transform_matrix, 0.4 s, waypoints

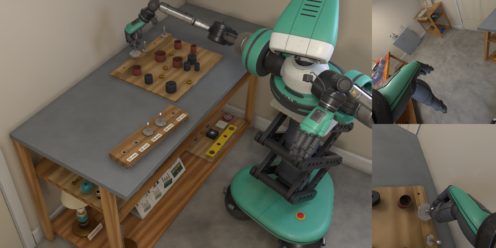R 298 -799 121, 0 0 -100, 88 -48 0, 0, tips 15 37 125, 16 55 126, 6 44 69, -10 40 60, -21 40 55. L 441 249 308, 0 0 -100, -100 0 0, 96, tips 15 12 123, 21 -106 124, 4 -106 125, -13 -107 122, -28 -104 102. Base. Camera 1440 750 1337, -51 -54 -67, -73 69 1
right matrix: 0.480 0.878 0.001 0.298 0.878 -0.480 -0.003 -0.799 -0.003 0.002 -1.000 0.121; gripper: 0.000; thumb: 0.015 0.037 0.125; index: 0.016 0.055 0.126; middle: 0.006 0.044 0.069; ring: -0.010 0.040 0.060; little: -0.021 0.040 0.055
left matrix: 0.000 -1.000 -0.001 0.441 -1.000 0.000 0.000 0.249 0.000 0.001 -1.000 0.308; gripper: 0.096; thumb: 0.015 0.012 0.123; index: 0.021 -0.106 0.124; middle: 0.004 -0.106 0.125; ring: -0.013 -0.107 0.122; little: -0.028 -0.104 0.102
base: 0.000 0.000 0.000

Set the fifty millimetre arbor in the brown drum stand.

right matrix: 0.456 0.890 -0.004 0.302 0.890 -0.456 -0.002 -0.783 -0.003 -0.002 -1.000 0.133; thumb: 0.016 0.047 0.121; index: 0.018 0.043 0.122; middle: 0.006 0.044 0.064; ring: -0.010 0.041 0.057; little: -0.021 0.040 0.052
left matrix: 0.000 -1.000 0.000 0.441 -1.000 0.000 0.000 0.250 0.000 0.000 -1.000 0.308
